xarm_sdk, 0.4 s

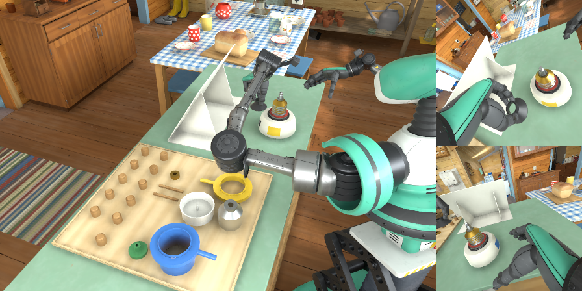R 650 -106 140, -27 71 -65, 92 39 4, 96, tips 15 -12 123, 21 106 124, 4 106 125, -13 107 122, -28 104 102. L 581 204 200, -3 -3 -100, -100 6 3, 23, tips 16 -25 124, 24 -63 126, 6 -63 125, -10 -43 56, -22 -42 51. Base. Camera -385 715 858, 73 -27 -63, -35 -94 0
right.set_servo_cartesian([650.0, -105.5, 139.5, 176.9, -49.3, 115.4])
right.set_gripper_position(850)
right.move_thumb(15.0, -12.0, 123.1)
right.move_index(21.1, 105.7, 124.2)
right.move_middle(4.0, 106.2, 125.3)
right.move_ring(-12.5, 106.7, 121.6)
right.move_little(-28.1, 104.4, 102.2)
left.set_servo_cartesian([580.9, 204.4, 200.5, 178.1, -1.9, -93.4])
left.set_gripper_position(203)
left.move_thumb(15.6, -24.9, 124.4)
left.move_index(24.0, -62.5, 125.6)
left.move_middle(5.7, -63.1, 125.3)
left.move_ring(-10.0, -42.9, 56.2)
left.move_little(-21.7, -41.8, 51.2)
base.move(0.0, 0.0, 0.0)

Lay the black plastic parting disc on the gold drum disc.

right.set_servo_cartesian([649.8, -105.5, 139.6, 176.9, -49.4, 115.4])
right.move_thumb(14.9, -11.9, 123.1)
left.set_servo_cartesian([622.2, 112.8, 216.0, 178.2, -2.4, -101.0])
left.set_gripper_position(71)
left.move_thumb(16.5, -38.7, 121.2)
left.move_index(22.7, -56.1, 123.6)
left.move_middle(5.5, -56.3, 123.1)
left.move_ring(-10.1, -42.8, 56.0)
left.move_little(-21.1, -41.0, 51.9)
base.move(0.0, 0.1, 0.0)
